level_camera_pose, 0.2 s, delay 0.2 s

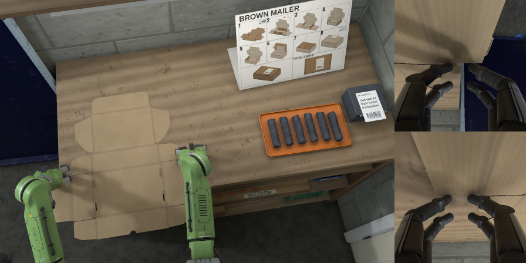R -28 1360 460, -7 88 47, -99 0 -15, 24, tips 19 -21 147, 18 20 146, -18 21 146, -18 -20 147. L -496 1361 386, -7 88 47, -99 0 -16, 25, tips 18 21 147, 18 -20 146, -18 -21 146, -18 20 147. Base. Camera 2204, -1 93 37, 100 1 0
R493840365493588547401500485024t500500500i500500500m500500500r500500500 L376840347493588547401500484025t500500500i500500500m500500500r500500500 B500500500

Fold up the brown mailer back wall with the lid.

R492833366484588545401488488077t500475500i500529500m500522500r500477500 L382833344492587548401500484028i500498500m500500501
